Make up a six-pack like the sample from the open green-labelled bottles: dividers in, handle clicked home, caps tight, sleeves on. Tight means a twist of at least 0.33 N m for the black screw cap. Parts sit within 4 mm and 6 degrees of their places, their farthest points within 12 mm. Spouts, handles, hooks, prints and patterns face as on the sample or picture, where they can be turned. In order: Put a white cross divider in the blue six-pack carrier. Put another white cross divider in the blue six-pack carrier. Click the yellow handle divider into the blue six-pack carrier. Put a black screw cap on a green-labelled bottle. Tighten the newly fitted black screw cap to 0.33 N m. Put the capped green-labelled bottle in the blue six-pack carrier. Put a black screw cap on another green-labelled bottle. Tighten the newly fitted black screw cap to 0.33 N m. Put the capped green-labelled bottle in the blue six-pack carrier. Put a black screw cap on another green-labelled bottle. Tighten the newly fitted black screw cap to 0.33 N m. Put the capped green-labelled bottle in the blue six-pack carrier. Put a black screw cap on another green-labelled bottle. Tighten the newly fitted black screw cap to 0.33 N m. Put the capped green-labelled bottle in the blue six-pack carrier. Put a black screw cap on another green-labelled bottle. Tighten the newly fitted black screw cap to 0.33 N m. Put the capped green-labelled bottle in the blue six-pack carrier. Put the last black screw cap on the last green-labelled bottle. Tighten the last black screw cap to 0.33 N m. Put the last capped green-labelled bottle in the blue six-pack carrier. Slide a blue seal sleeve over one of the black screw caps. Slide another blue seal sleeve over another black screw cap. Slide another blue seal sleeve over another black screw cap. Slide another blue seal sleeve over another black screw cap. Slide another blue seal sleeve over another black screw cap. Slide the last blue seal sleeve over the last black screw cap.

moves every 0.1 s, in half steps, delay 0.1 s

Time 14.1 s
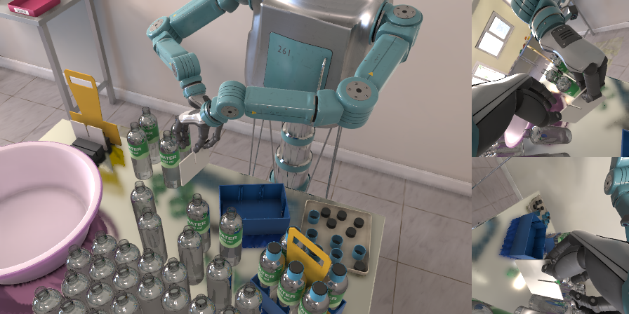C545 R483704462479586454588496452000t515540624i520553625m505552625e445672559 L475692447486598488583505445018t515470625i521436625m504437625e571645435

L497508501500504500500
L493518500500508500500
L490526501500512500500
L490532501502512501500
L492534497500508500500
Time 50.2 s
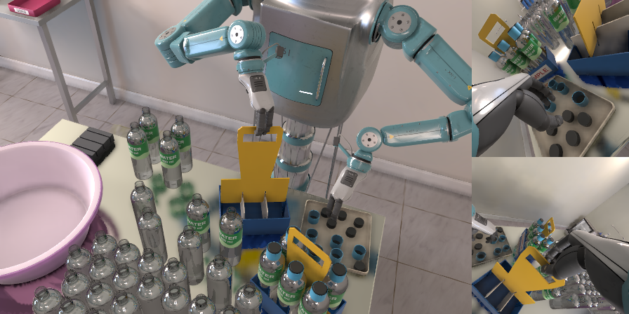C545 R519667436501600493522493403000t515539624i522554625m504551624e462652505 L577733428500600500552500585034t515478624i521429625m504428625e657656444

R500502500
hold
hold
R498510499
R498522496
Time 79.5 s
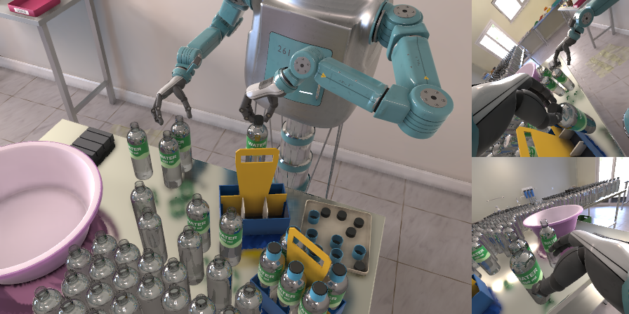C545 R456712501529557423407500464077t515501625i521593625m504593625e497685612 L525677462499600500598500482021t515472624i521437625m504436625e611640423

L578454452501498498500
L569460440
L558470428500498500500
L547478419500498500500
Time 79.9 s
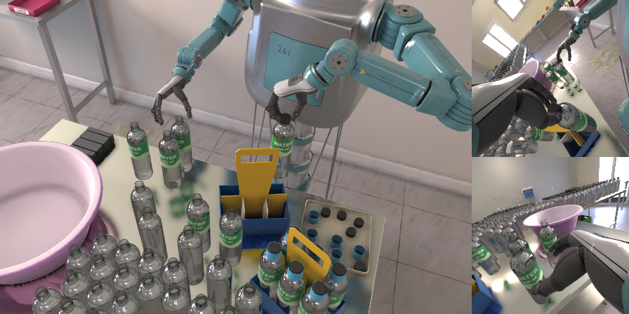C545 R456712501529557423407500464077t515501625i521593625m504593625e497685612 L539669450499600500599501483021t515472624i521437625m505436625e631635425

L532486416
L518492419498496499500e525492509
L501498432e506494502
R500500500 L488502445500496500500e490498496
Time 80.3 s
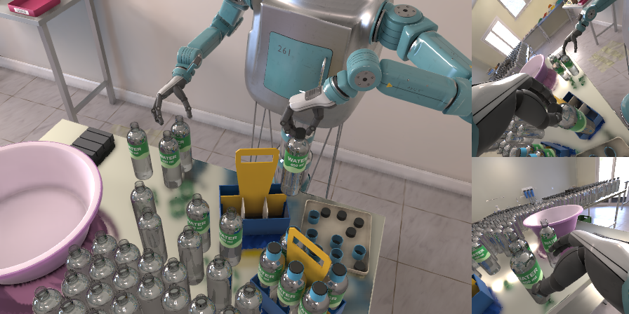C545 R456712500529557423407500464077t515501625i521593625m504593625e497684612 L544668434500600500599500485021t515472624i521437625m505436625e638634427

L474504459
L465504473498498499500
L467504484
L474502493
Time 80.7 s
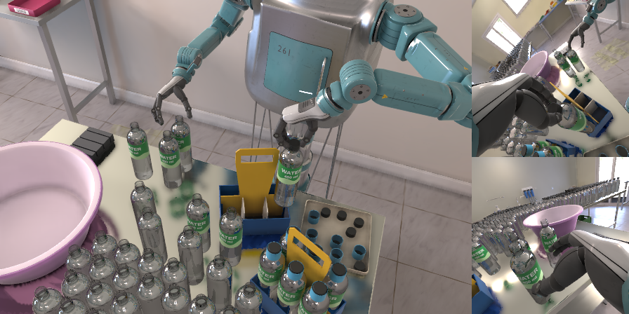C545 R456712500529557423407500464077t515501625i521593625m504593625e497685612 L538670427500600500599500487021t515472624i521437625m505436625e631635425

L483500496
L489500498
hold
hold
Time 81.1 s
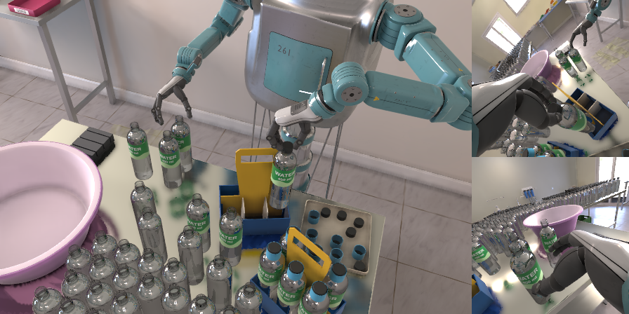C545 R456712500529557423407500464077t515501625i521593625m504593625e497685612 L535670426500600500599500487021t515472624i521437625m505436625e629636425

hold
hold
hold
hold
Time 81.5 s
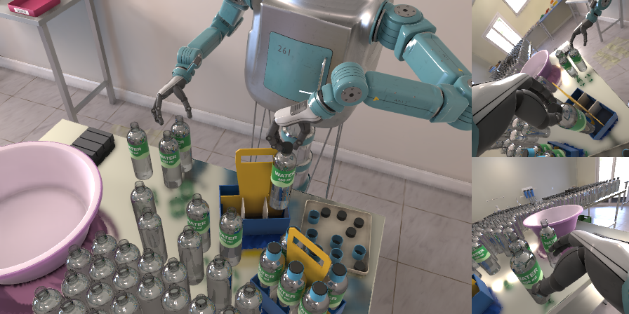C545 R456712500529557423407500464077t515501625i521593625m504593625e497685612 L535670426500600500599500487021t515472624i521437625m505436625e629636425

hold
L499496502
hold
hold
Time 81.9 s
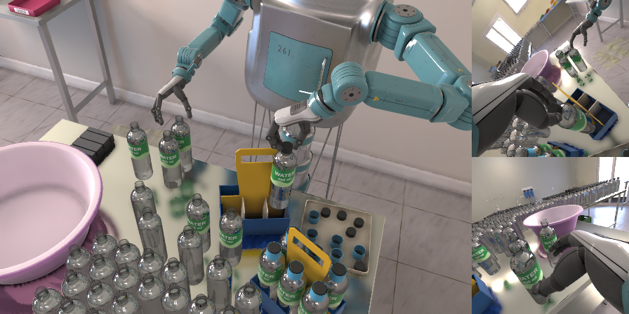C545 R456712500529557423407500464077t515501625i521593625m504593625e497685612 L535670427500600500599500487021t515472624i521437625m505436625e629636425

hold
hold
hold
L500496500
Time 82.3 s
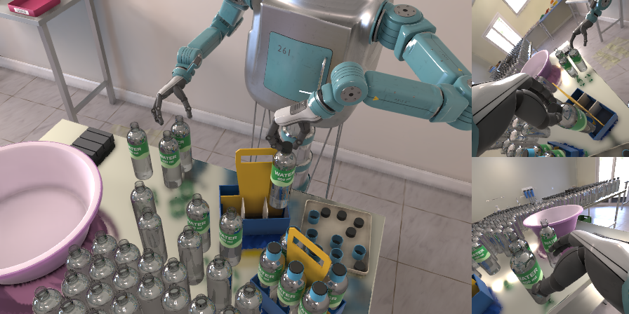C545 R456712500529557423407500464077t515501625i521593625m504593625e497685612 L535670427500600500599500487021t515472624i521437625m505436625e629636425

hold
hold
hold
hold
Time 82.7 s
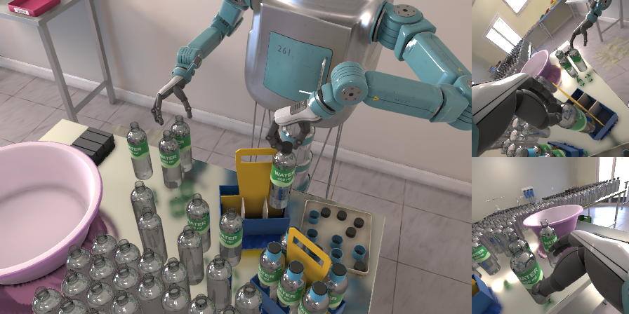C545 R456712500529557423407500464077t515501625i521593625m504593625e497685612 L535670427500600500599500487021t515472624i521437625m505436625e629636425

hold
R504502490 L501504503
R508506479 L500510504
R514510466501500498500 L500516504
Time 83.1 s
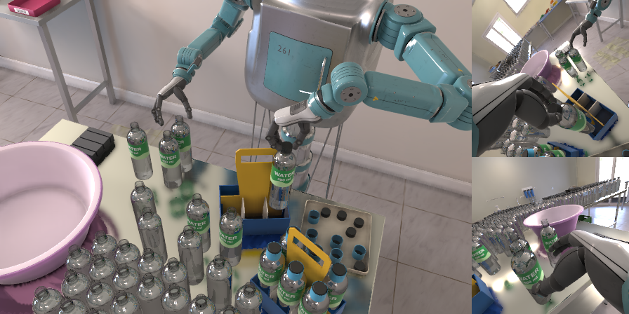C545 R457712498529557423407500464077t515501625i521593625m504593625e497687610 L535671427500600500599500487021t515472624i521437625m505436625e629636425

R517510459 L500518504
R516510456 L501522506
R515510458 L501526506
R514510466 L500530504
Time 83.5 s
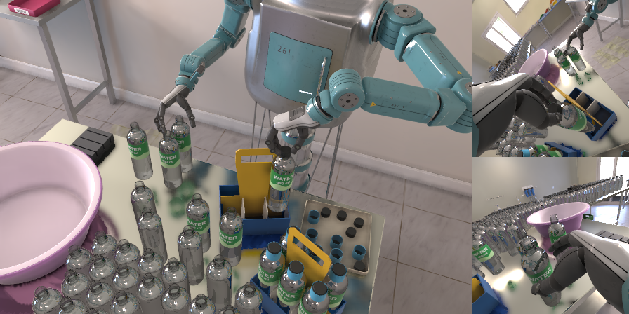C545 R461715489530557424407501464077t515501625i521593625m504593625e500694601 L535676428500600500599500487021t515472624i521437625m505436625e629638425

R511508476t500501500i500498500m500497500 L501534503
R506504487t500507500i500495500m500495500 L501542503
Rt500503500m500495500 L500550500
Rt500503500i500495500m500495500 L498554499m500506498
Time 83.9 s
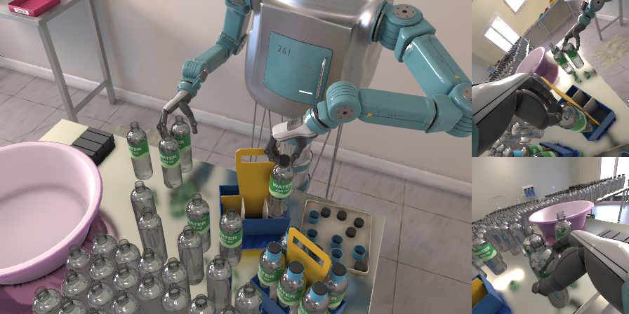C545 R462716486530557424407501464068t515505625i521588625m504588625e502696597 L535686428500600500599500487021t515472624i521437625m505436625e630643426

Rt500503500i500496500 L497552501
L499540502
Rt500503500 L502526501
Rt500501500i500498500m500499500 L500516500e500502500
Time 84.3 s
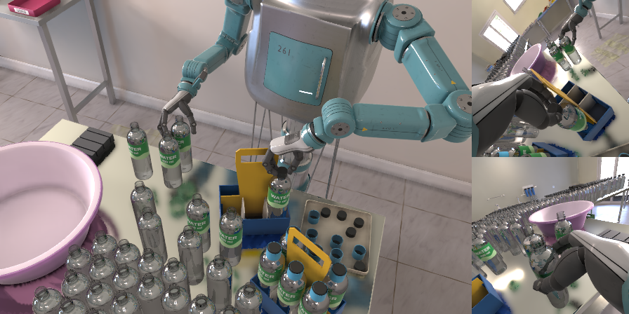C545 R462716486530557424407501464062t515508625i521585625m504585625e502696597 L535695428500600500599500487021t515472624i521437625m504436625e630647427

R500500500t500508500i500493500m500496500 L500516500t501484496i500510497m500505499
Rt500500499i500499500m500499500 Lt500495499i500503499m500502499
Rt500507500i500495500m500498500 Lt500501500i500499500m500499500
Rt500498500i500503500m500501500 Lt500501500i499499500
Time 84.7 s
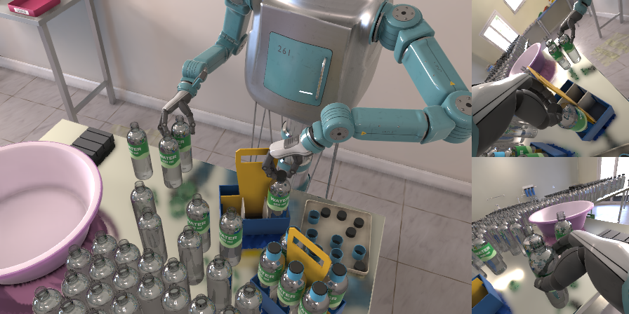C545 R462716486530557424407501464057t515511624i521582626m504583625e502696597 L535697428500600500599500487023t515474624i522436625m504435625e630647427

Lt500501500i500498500m500498500
Lt500502500i500498500m500497500
Rm499501500 Lt500505500i500493500m500493500
Lt500506500
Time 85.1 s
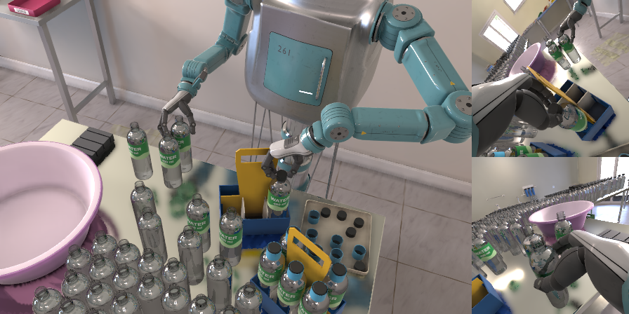C545 R462716486530557424407501464060t515509625i521585626m504584625e502696597 L535697428500600500599500487029t515477624i521432625m504431625e630647427

Ri500499500 Lt500503500
Rt500502500i500498500m500497500
Rt500504500i500496500m500495500 L500488500t500499500
Ri500496500 L503474499
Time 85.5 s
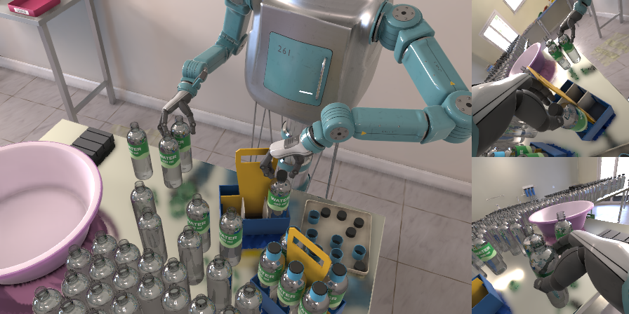C545 R462716486530557424407501464057t515511625i521583626m504583625e502696597 L535696428500600500599500487037t515479624i521428625m504428625e630647426

Rt500504500i500495500m500501500 L517462492t500499500
R500500500499500502500i500498500m500499500 L535462482
Rt501513498i500493499m501495499 L558480475
R502500501500500500500t501521497i500487499m501492499 L577504473
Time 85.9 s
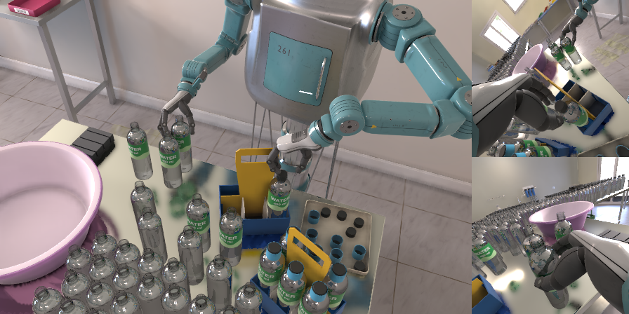C545 R462716486529557423407500464054t515513625i521582626m504582625e502696597 L542690425500600499599500487036t515479624i521428625m504428625e636644428

Rt501522496i500486498 L586534477502498501500
R500498500t501522496i499484497m500490498 L588556485
R500492500t502522496 L586568488
R503482499500498500500i499484498 L584572492
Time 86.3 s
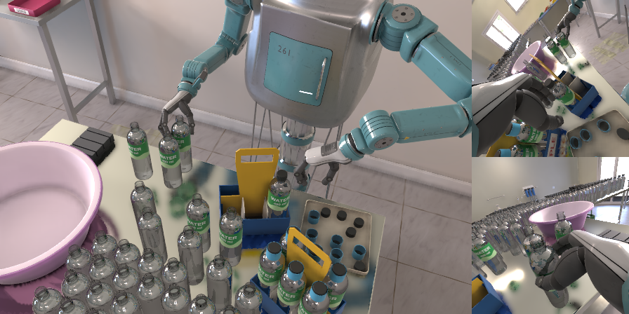C545 R462715486530557424407500464052t514514624i521580625m504581625e502696598 L560700421499600500599501488036t515479624i521428625m504428625e652644436

R513472499500492500500t503523496i500485498 L580576494
R528466497500486500500 L579578496
R550466492500478500500e463486514 L575580498
R566468483500472500500e457488508 L572582499498498499500
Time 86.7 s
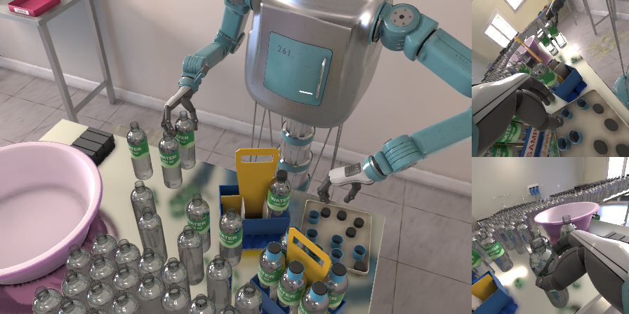C545 R468710485537558427411500455052t514514624i521580625m504581625e497694599 L576716420499600500599501488036t515479624i521428625m504428625e661644443

R575480472500470500500e470500491 L567580500
R577490461498474499500e487512473 L559572500
R577496457498476499500 L542554501
R577498457500476500500 L526532500
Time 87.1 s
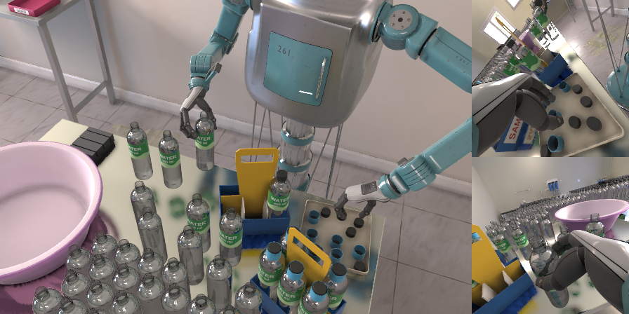C545 R485707478550557435421500439052t514514624i521580625m504581625e493696595 L589731420500600500599500489036t515479624i521428625m504428625e664645446

R572506458500476500500 L512514500
R566514459500476500500
R555520466500478500500
R539522475498482499500
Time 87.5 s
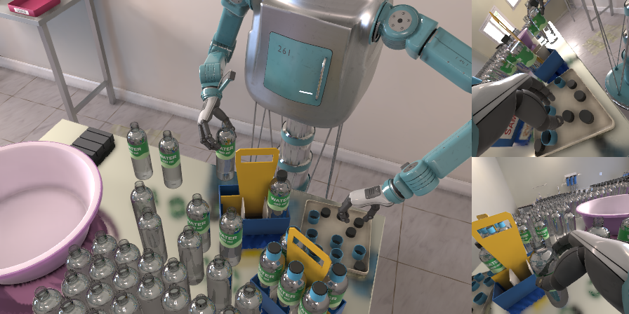C545 R500710470560558445433500426052t514514624i521580625m504581625e491700586 L590733420500600500599500488036t515479624i521428625m504428625e664646446

R522522483498488499500 L500500500
R510518492500494500500
R504514498
R502512501t504523496
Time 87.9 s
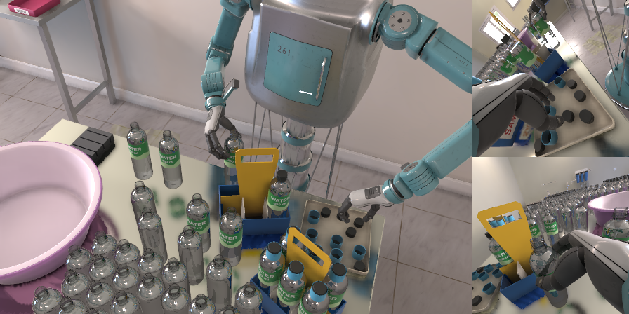C545 R503715468563558449437500422052t514514624i521580625m504581625e490700583 L590733420500600500599500488036t515479624i521428625m504428625e664646446

R500508500
hold
hold
hold
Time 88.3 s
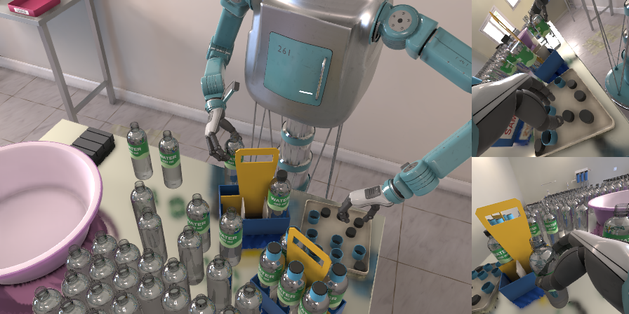C545 R503716468564558449437500422052t515514624i521580625m504580625e490700584 L590733420500600500599500488036t515479624i521428625m504428625e664646446

hold
L500508500
L498520499
L497532501501500498500
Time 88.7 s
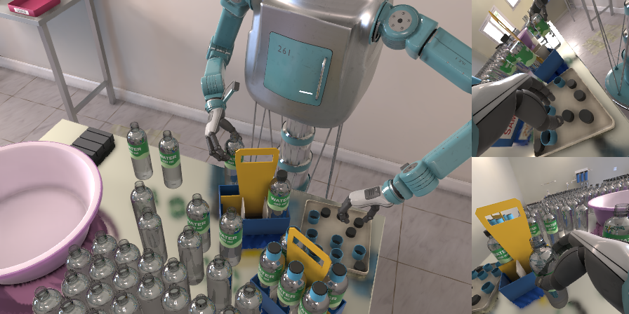C545 R503716468563558449437500422052t515514624i521580625m504580625e490700584 L590735420500600500599500488036t515479624i521428625m504428625e664647446

L499538502e483516489
L500538500
L500534500
L502532501
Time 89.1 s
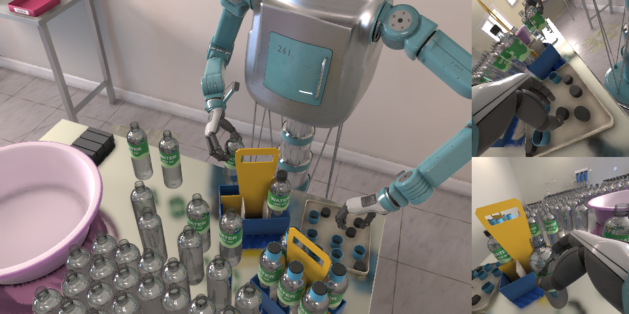C545 R503716468563558449437500422052t516514624i521580625m504580625e490700584 L590743420500600500599500488036t515479624i521428625m504428625e661651444

L500528500t500498500i500503500m500503500
L500526500t500495500i500505500m500505500
L500520500i500505500m500505500
L500512500t500496500i500505500m500505500
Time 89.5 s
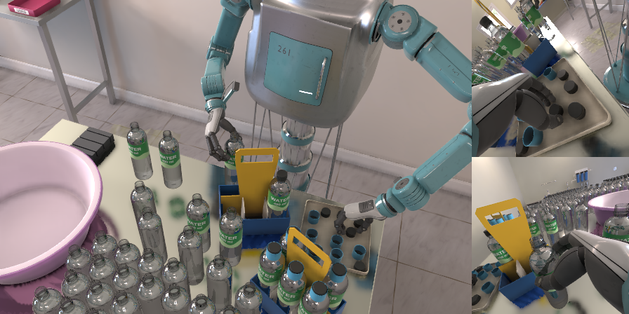C545 R503716468563558449437500422052t516514624i521580625m504580625e490700584 L590748420500600500599500488028t515475624i521432625m504432625e659654444

Lt500496500i500505500m500505500
Lt500496500i500505500m500505500
Lt500497499i500502499m500501499
Lt501489497i499507498m500503498
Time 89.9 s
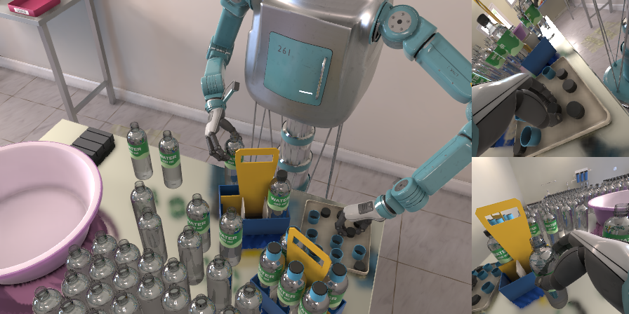C545 R503716468563558449437500422052t516514624i521580625m504580625e490700584 L590749420500600500599500488023t515474625i521436626m504436626e659654444

Lt502480494i499511496m500506497
Lt502479493i499513495m500507497
Lt502479493i499514495m501508497
L500498500
